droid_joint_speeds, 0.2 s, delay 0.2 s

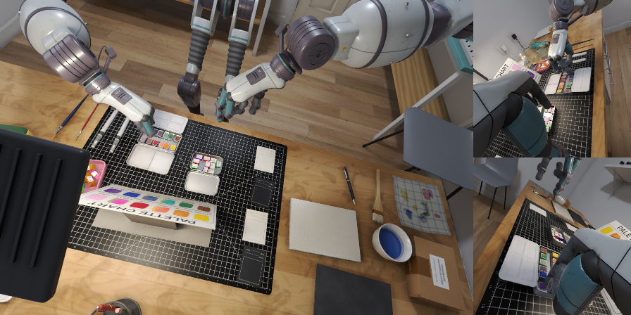R joints 53 45 -40 116 74 -58 -31, 591 -73 29, 6 19 -98, 28 94 20, 0, tips 30 54 100, 26 58 153, 8 54 93. L joints 109 73 -96 135 69 -44 13, 524 176 146, 1 -1 -100, -58 82 -1, 53, tips 22 -7 153, 21 -108 154, 9 -55 93. Torso joints 422. Base. Camera 948 178 654, -49 5 -87, -21 96 17

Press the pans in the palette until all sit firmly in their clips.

[0.04, -0.11, -0.07, 0.02, -0.15, -0.03, 0.13, 1.00, 0.000, 0.000, 0.000, 0.000, 0.000, 0.000, 0.000, 0.000, 0.000, 0.00, 0.01, 0.00, 0.00, 0.00, 0.00, -0.01, 0.56, 0.000, 0.000, 0.000, 0.000, 0.000, 0.000, 0.000, 0.000, 0.000, 0.000, 0.000, 0.000, 0.00]
